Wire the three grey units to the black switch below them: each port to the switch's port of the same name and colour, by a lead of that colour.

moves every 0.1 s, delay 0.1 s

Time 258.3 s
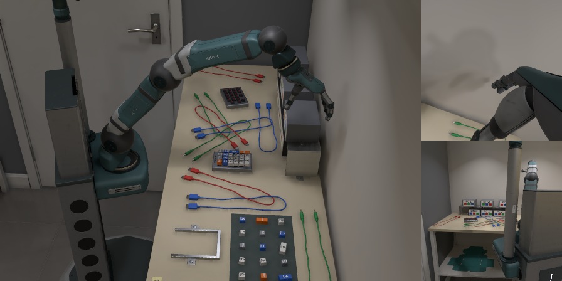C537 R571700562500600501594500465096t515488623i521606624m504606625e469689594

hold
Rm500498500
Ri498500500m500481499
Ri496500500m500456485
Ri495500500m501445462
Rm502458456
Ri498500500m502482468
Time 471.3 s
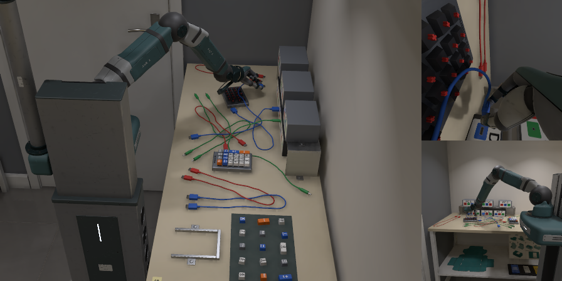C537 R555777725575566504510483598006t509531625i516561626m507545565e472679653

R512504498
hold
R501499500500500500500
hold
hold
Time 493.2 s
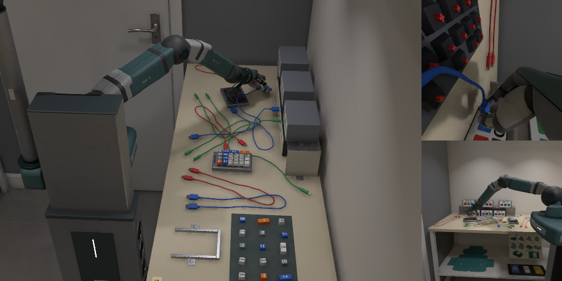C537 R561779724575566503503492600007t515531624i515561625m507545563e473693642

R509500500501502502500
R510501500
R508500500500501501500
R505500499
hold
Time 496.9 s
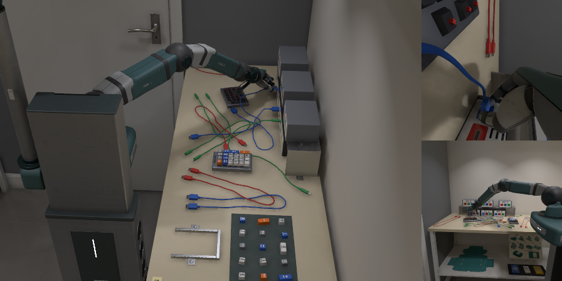C537 R569779723574567500506494600005t516533623i516562626m507545563e475700641

hold
hold
R510503496500501500500
R509503496t501518494i502478492
R504502498t500506498i500493498
R500501500500500500500t500499500i500501500
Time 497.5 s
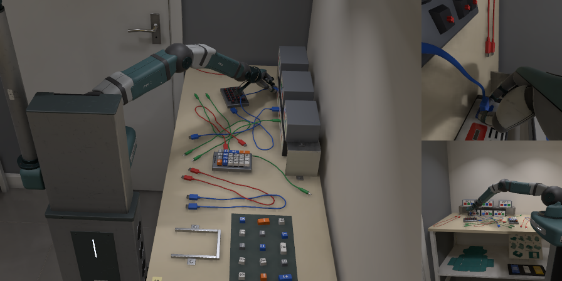C537 R569779723574567500506494600005t517533623i517562626m507545563e476700641

R499500501t500497500i501503500
R500500500500500500500t501495500i501505500
R500500501t500493500i500506499m500499505
R499500501t499495501i499505500m500498507
Ri498503500m500498508
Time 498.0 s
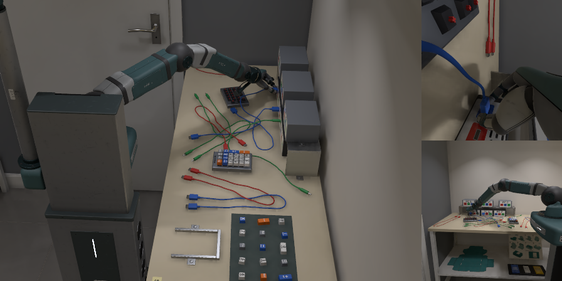C537 R569779723574567500506493600013t517528624i517567626m507544564e475700641

Ri499500500m499500506
Rt499500500i499499500m499501504
R501500499m500500502
Rm500500502
R501500499i500499500
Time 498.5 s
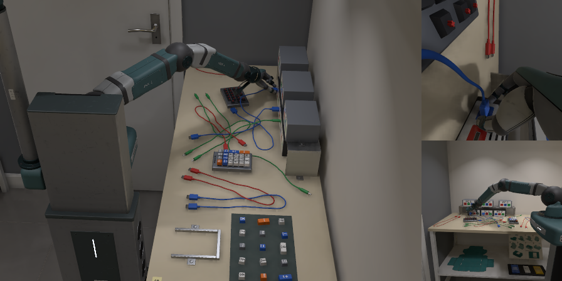C537 R569779723574567500506493600016t515525624i515570626m506543573e475700641

R501500499m500501501
R501500499
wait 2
R495500500
R490501500500499500500
R486501500
R485501500500498500500
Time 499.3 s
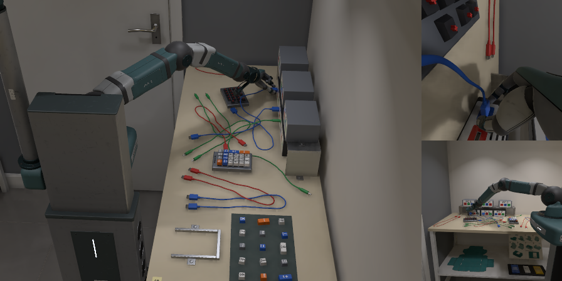C537 R567779723574567500505493600016t515525624i515569626m506544574e475698641

R486500501
R487501501500499500500
R492501500
R497500500
hold
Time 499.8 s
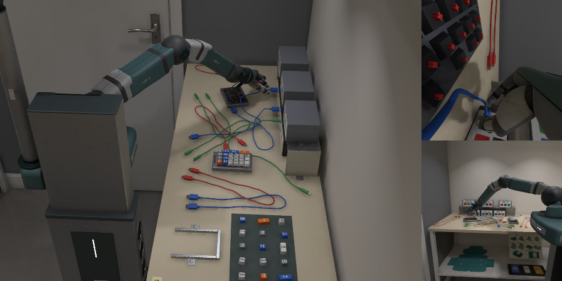C537 R561780723574567502503493600016t515525624i515569626m506544574e473693642

hold
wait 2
R499500500500500500500
R499501501
hold
hold
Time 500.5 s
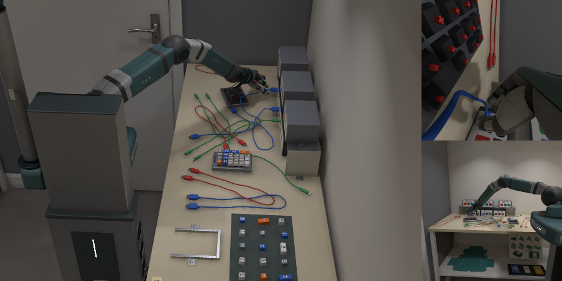C537 R561780724574567502503493600016t515525624i515569626m506544574e473693642

hold
R502498499t500505500i500494500
R504497499
Ri500494500
Rt500504500i501494500
Rt500504500i501494500
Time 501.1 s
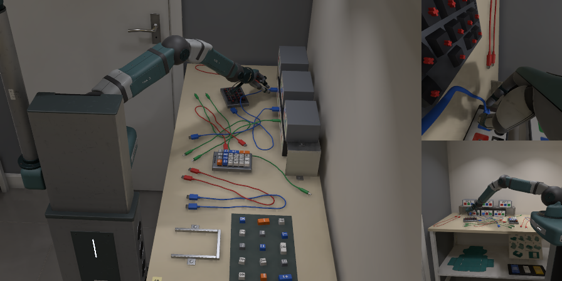C537 R562779723574567502503493600008t515530624i515563626m506544574e473693642

R501500500i501494500
R504500499500500500500t500504500
R507500499500501500500t500504500i500497500
R507500499t500504500
R508499498t500504499i501494498
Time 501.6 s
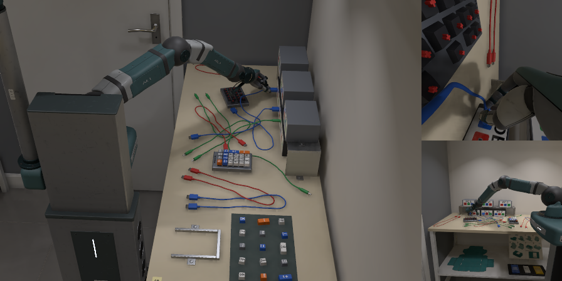C537 R563779724574567501504493600000t516535625i517556626m506544574e473694642

R509499498500501500500t501512495i502485494m500500497
R510500497t501518493i503479492
R512500496t500516494i503482493m500500497
R513499495t500517494i503481492m500500497
R514501494500502500500t498515495i500483493m500500497
